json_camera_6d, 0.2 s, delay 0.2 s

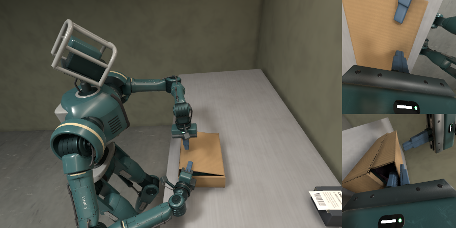R 85 231 947, 29 -52 81, 10 -82 -56, 8. L 74 154 996, 14 82 55, -98 6 17, 0. Base. Camera 828, -11 -82 -56
{"right": {"position": [0.085, 0.231, 0.947], "rotation": [-0.951, -0.243, 0.190, 0.098, -0.822, -0.562], "gripper": 0.008}, "left": {"position": [0.074, 0.154, 0.996], "rotation": [-0.111, 0.569, -0.815, -0.983, 0.056, 0.173], "gripper": 0.000}, "base": [0.000, 0.000, 0.000]}

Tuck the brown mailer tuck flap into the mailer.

{"right": {"position": [0.085, 0.232, 0.947], "rotation": [-0.952, -0.244, 0.186, 0.099, -0.819, -0.566], "gripper": 0.004}, "left": {"position": [0.078, 0.165, 1.005], "rotation": [-0.112, 0.569, -0.815, -0.985, 0.043, 0.166], "gripper": 0.000}, "base": [0.000, 0.000, 0.000]}
